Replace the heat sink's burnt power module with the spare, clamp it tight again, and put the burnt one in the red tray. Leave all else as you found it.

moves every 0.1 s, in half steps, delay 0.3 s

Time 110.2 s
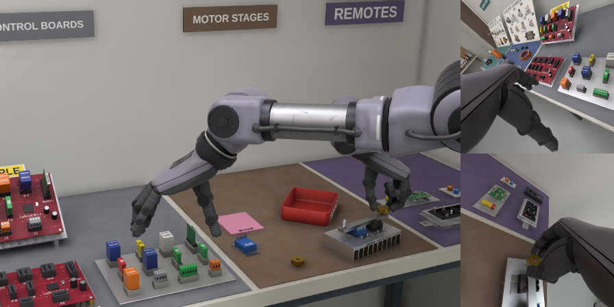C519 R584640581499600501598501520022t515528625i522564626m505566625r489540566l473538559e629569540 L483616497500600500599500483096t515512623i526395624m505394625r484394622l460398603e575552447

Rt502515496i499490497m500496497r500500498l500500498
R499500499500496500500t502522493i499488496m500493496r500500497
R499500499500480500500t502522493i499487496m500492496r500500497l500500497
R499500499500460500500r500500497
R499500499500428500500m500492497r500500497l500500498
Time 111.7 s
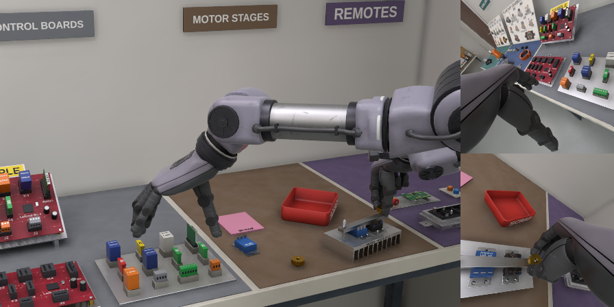C519 R584640581501600500475501597018t515530625i522562626m505563625r488541557l473539552e661567531 L483616497500600500599500483096t515512623i526395624m505394625r484394622l460398603e574552447

R500500500500398503500
R500500500499404501500
R500500500499406501500
R500500500497408500500
R500500500497406500500
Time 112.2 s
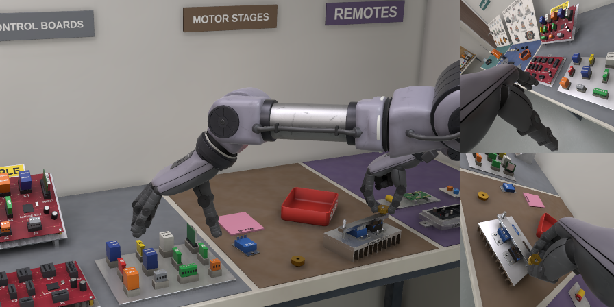C519 R584640580501600501406501535018t514529625i522561626m505562625r488542556l472540551e675558547 L483616497500600500599500483096t515512623i526395624m505394625r484394622l460398603e575552447

R500500500499404499500
R500500500499400499500
R500500500497390500500
R500498500496386499500
R499498501496380499500
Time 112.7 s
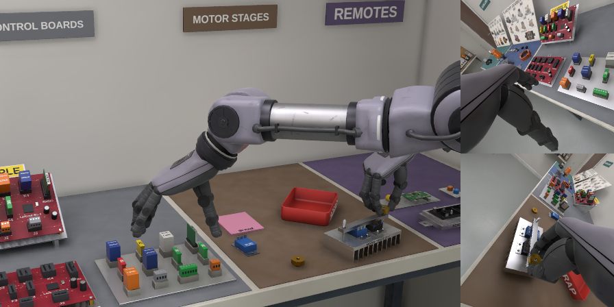C519 R584640580501600502411501455018t514529625i522561626m505562625r488542556l472540551e671549569 L483616497500600500599500483096t515512623i526395624m505394625r484394622l460398603e575552447

R497500500499382499500
R497500500499380499500
R497500500500382497500
R497498500500382497500
R499498499500394497500
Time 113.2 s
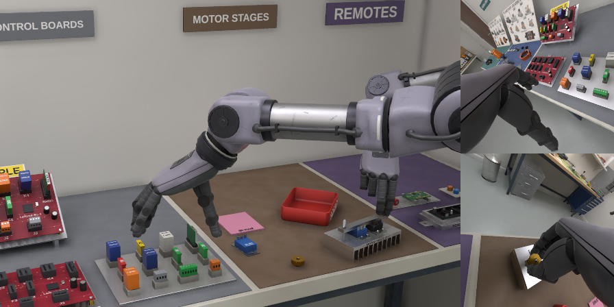C519 R585640581499600501491501400018t515529625i522562626m505562625r488542556l472540551e649554573 L483616497500600500599500483096t515512623i526395624m505394625r484394622l460398603e575552447

R499498499500420497500
R499498499500450497500t501512497i499493498m500496499
R499496499500476497500t500501500i500499500m500499500
Rt500499500i500501500m500501500
R499496499501500499500
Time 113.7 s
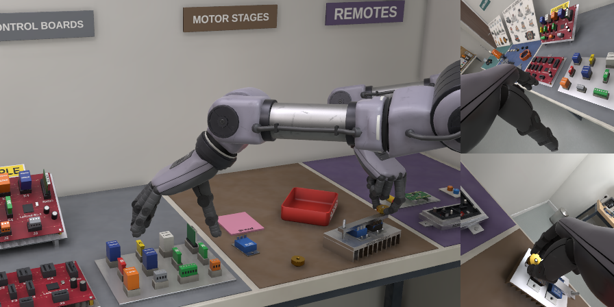C519 R585640581499600500570501428018t515529625i522562626m505562625r488542556l472540551e630563560 L483616497500600500599500483096t515512623i526395624m505394625r484394622l460398603e575552447

Rt500500499i500501499m500501499
Rm500501500
Rt500496500i500504500m500504500
Rt500493500i501510500m500508501r500498504l500499504
Rm500508500r500499505
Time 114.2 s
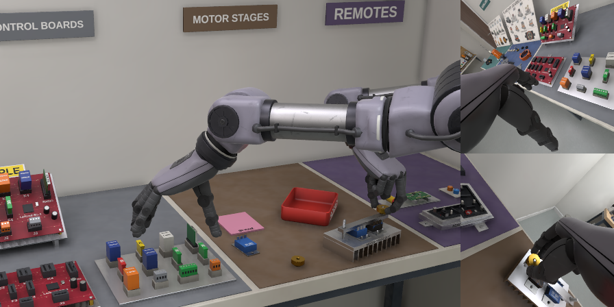C519 R584640581500600500574500433022t515527625i522564626m505564625r488542556l472540551e628563558 L483616497500600500599500483096t515512623i526395624m505394625r484394622l460398603e575552447

Rt500497500i500504499m500504500r500499505l500499505
Rt500500499r500499506l500499504
Rt500501500r500499505l500499504
R500498500500514500500
R500498500500536500500
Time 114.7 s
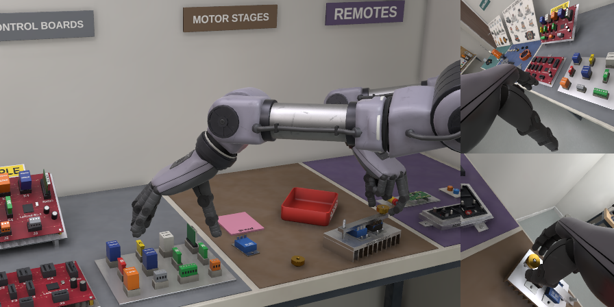C519 R584639581500600500574500433037t515521625i523573625m505572625r489541561l473539556e628563558 L483616497500600500599500483096t515512623i526395624m505394625r484394622l460398603e575552447

R503498503500568500500r500500501
R503498500500596500500
R503498500499610501500
R501498499499618501500
R501498499499620501500
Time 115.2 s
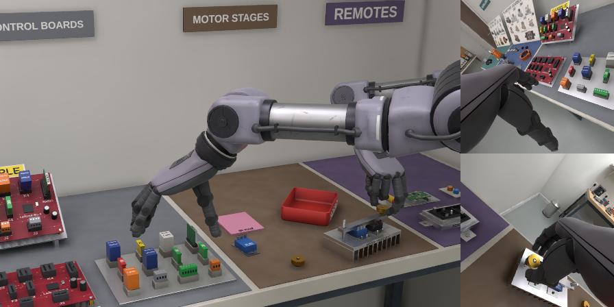C519 R584639581500600501555501417036t515521624i523572625m505572625r489540566l473538559e632562562 L483616497500600500599500483096t515512623i526395624m505394625r484394622l460398603e575552447

R500498497497620503500
R500500497499618504500
R501500499500620503500
R501500499500612503500
R499500499500602503500
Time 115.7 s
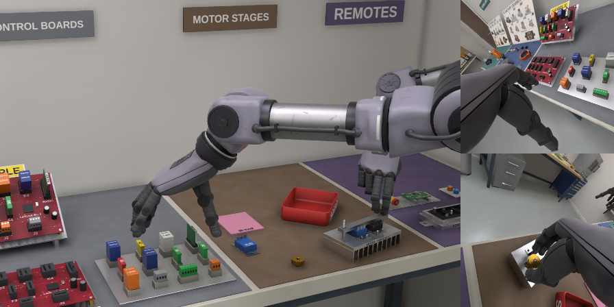C519 R585639580501600500449501414036t515521625i523573625m505572625r489540566l473538559e655551575 L483616497500600500599500483096t515512623i526395624m505394625r484394622l460398603e575552447

R497500497500596503500
R497500497500592503500
R497498497503592503500
R497498497503592503500
R497500497503594503500
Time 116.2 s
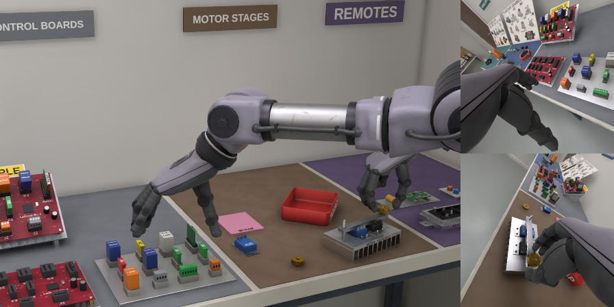C519 R585639581501600499401501488036t515521625i523573625m505572625r489540566l473538559e674549567 L483616497500600500599500483096t515512623i526395624m505394625r484394622l460398603e574552447

R496500499503600500500
R497500500503606500500
R496500501503614500500
R499500501503618500500
R496498501503620500500
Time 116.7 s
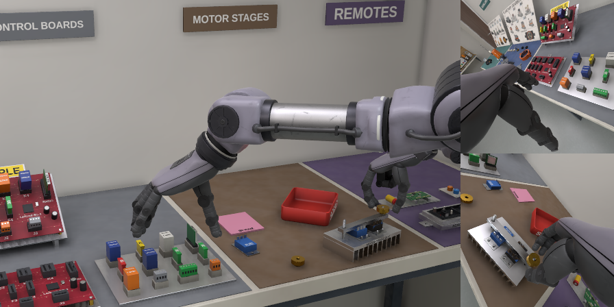C519 R585639580500600499425501566036t515521625i523573625m505572625r489540566l473538559e676558544 L483616497500600500599500483096t515512623i526395624m505394625r484394622l460398603e575552447

R497500500501620499500
R497500500501620499500
R499500501500620497500
R499498501500618497500
R501498501500618497500
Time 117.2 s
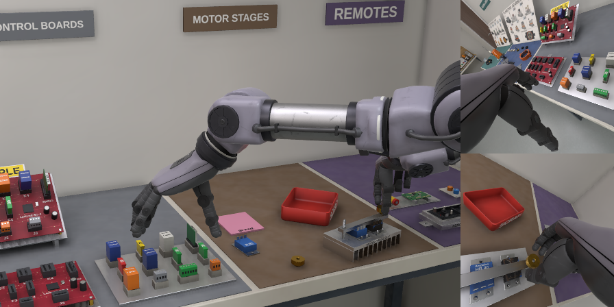C519 R584639581499600499519501598036t515521625i523573625m505572625r489540566l473538559e657568530 L483616497500600500599500483096t515512623i526395624m505394625r484394622l460398603e575552447

R500498500500610497500t500503500i500498500m500498500
R501498501500586497500t500505500i500496500m500495500
R500498500499558499500t500505500i500496500
R500506500499530499500t500505500i500496500m500495500
R500510500t500505500i500496500m500495500
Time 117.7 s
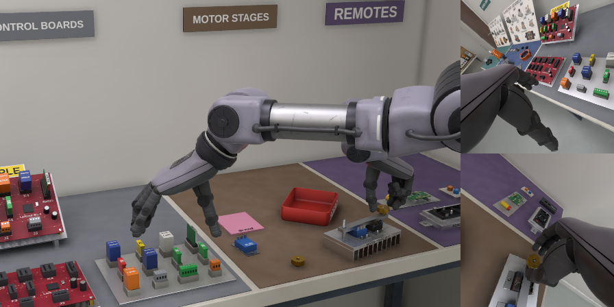C519 R584639581499600501592501538033t515523625i523571625m505571625r489540566l473538559e633570536 L483616497500600500599500483096t515512623i526395624m505394625r484394622l460398603e575552447

Rt500499500i500496500m500495500
Rt500499500i500496500m500495500
Ri500496500m500501500
Ri500496500m500501500
R499500499500494500500t500502500i500499500m500499500
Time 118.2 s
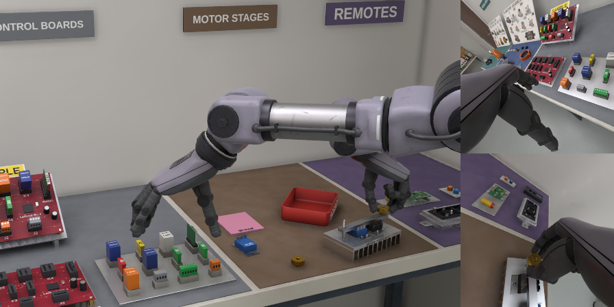C519 R584640581500600500598500520022t515527625i522565625m505563625r489540566l473538559e628569540 L483616497500600500599500483096t515512623i526395624m505394625r484394622l460398603e575552447

R499500499500478500500t501509498i500497499m500495499r500500499l500500499
R499500499499454499500t501512497i500496498m500494498r500500497l500500497
R497500500500420500500i500495498
R499500501500396500500t500511497i500494498m500494497r500500497l500500498
R500500500500386500500t500512497i499493498m500492497r500500497l500500498
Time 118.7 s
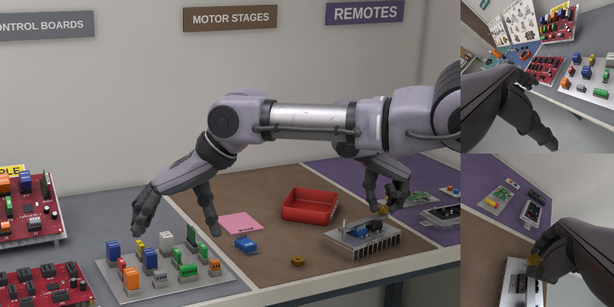C519 R584640581500600500595500530020t515528624i522563625m505563626r489540566l473538559e629569539 L483616497500600500599500483096t515512623i526395624m505394625r484394622l460398603e575552447

R499500499500382500500t500514496i499492498m500492497r500500497l500500498
R499500499501380501500t501517495i499492498m500491497r500500497l500500498
R499500499501382501500t501518494i499491497m500491496r500501497l500501498
R499500499500380503500r500501497l500501498
R499500499500382503500t501517495l500501498
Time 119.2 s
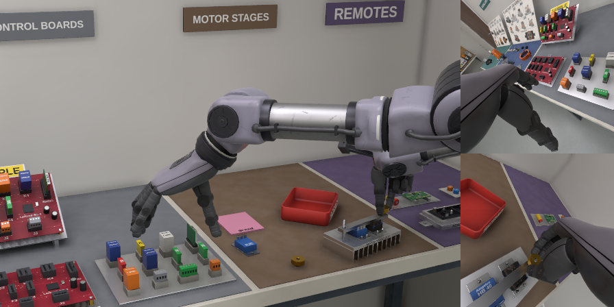C519 R584640581501600499533500594018t515529624i522562625m505562625r489540560l473538555e646570530 L483616497500600500599500483096t515512623i526395624m505394625r484394622l460398603e574552447

R501498499499380501500r500501498l500501498
R500498497499386501500
R500498500497394503500
R500500500497404503500
R500498500499410501500
